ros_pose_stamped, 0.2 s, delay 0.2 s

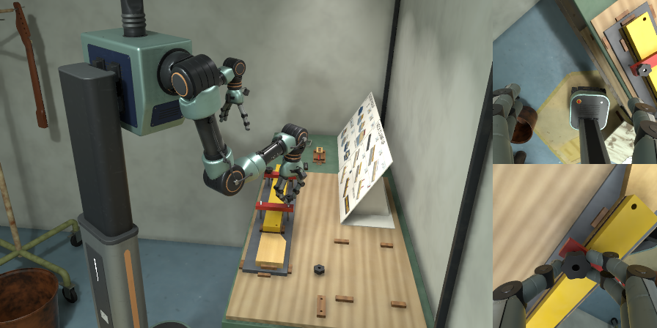R 462 -238 131, -2 4 -100, -97 23 3, 26, tips 0 -22 145, 12 21 146, -12 20 147. L 593 181 268, 0 0 -100, 0 -100 0, 126, tips 0 75 145, 12 -74 147, -12 -74 147. Base. Camera -649 -1174 936, 63 65 -42, 72 -70 0
right_pose: {position: {x: 0.4625, y: -0.2378, z: 0.1313}, orientation: {x: -0.618, y: 0.786, z: 0.024, w: 0.004}}
right_gripper: {position: 0.0259}
right_thumb: {thumb_x: 0.0000, thumb_y: -0.0224, thumb_z: 0.1451}
right_index: {index_x: 0.0115, index_y: 0.0215, index_z: 0.1462}
right_middle: {middle_x: -0.0115, middle_y: 0.0196, middle_z: 0.1465}
left_pose: {position: {x: 0.5932, y: 0.1811, z: 0.2683}, orientation: {x: -1.000, y: 0.001, z: 0.000, w: 0.000}}
left_gripper: {position: 0.1261}
left_thumb: {thumb_x: 0.0000, thumb_y: 0.0751, thumb_z: 0.1455}
left_index: {index_x: 0.0115, index_y: -0.0741, index_z: 0.1465}
left_middle: {middle_x: -0.0115, middle_y: -0.0741, middle_z: 0.1465}
base: {forward: 0.0000, left: 0.0000, turn_left: 0.000}

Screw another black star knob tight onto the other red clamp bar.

right_pose: {position: {x: 0.4654, y: -0.2370, z: 0.1277}, orientation: {x: -0.618, y: 0.786, z: 0.024, w: 0.004}}
right_gripper: {position: 0.0109}
right_thumb: {thumb_x: 0.0000, thumb_y: -0.0070, thumb_z: 0.1399}
right_index: {index_x: 0.0115, index_y: 0.0079, index_z: 0.1415}
right_middle: {middle_x: -0.0115, middle_y: 0.0071, middle_z: 0.1427}
left_pose: {position: {x: 0.5931, y: 0.1813, z: 0.2684}, orientation: {x: -1.000, y: 0.001, z: 0.001, w: 0.000}}
